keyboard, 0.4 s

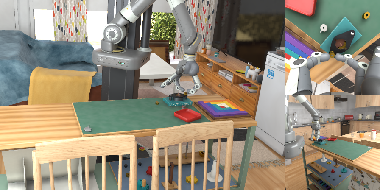R 260 586 1663, 1 100 0, -83 0 55, 14, tips 0 -20 158, 30 125 157, 0 18 160, -30 125 157. Base. Camera 1494, 2 35 94, 100 -6 0

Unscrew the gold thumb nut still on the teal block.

> r1 e2 x7 thumb 0 -1 0 index 0 -1 1 middle 0 -1 -1 ring 0 -1 1
